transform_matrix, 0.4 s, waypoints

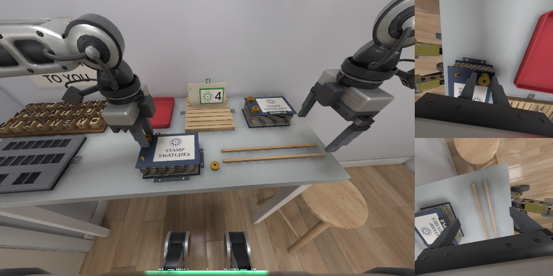R 363 -271 100, 0 0 -100, -100 -8 0, 110. L 360 159 72, 0 0 -100, 100 0 0, 32. Base. Head 0 49. Camera 118 0 341, 66 0 -75, 0 -100 0
right matrix: 0.077 -0.997 0.003 0.363 -0.997 -0.077 0.003 -0.271 -0.003 -0.003 -1.000 0.100; gripper: 0.110
left matrix: 0.003 1.000 0.004 0.360 1.000 -0.003 -0.002 0.159 -0.002 0.004 -1.000 0.072; gripper: 0.032
base: 0.000 0.000 0.000
head: -0.001 0.848

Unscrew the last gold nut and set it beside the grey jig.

right matrix: 0.084 -0.996 0.002 0.363 -0.996 -0.084 0.002 -0.271 -0.002 -0.002 -1.000 0.100
left matrix: 0.778 0.628 0.002 0.359 0.628 -0.778 -0.005 0.159 -0.001 0.005 -1.000 0.071
head: -0.004 0.847
